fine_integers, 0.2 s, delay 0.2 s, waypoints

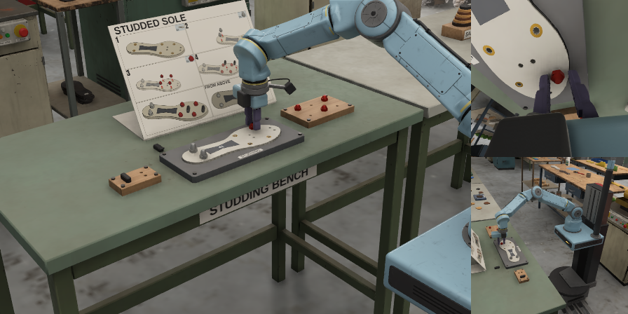R 711 90 918, 0 0 -100, 99 -14 0, 26. Base. Camera -480 1065 1608, 71 -54 -45, -62 -79 -3
71150,8993,91827,-23685,-20634,7,2574,0,0,0

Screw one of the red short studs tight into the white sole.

71504,8594,91773,-17556,-26063,22,0,5,-36,0
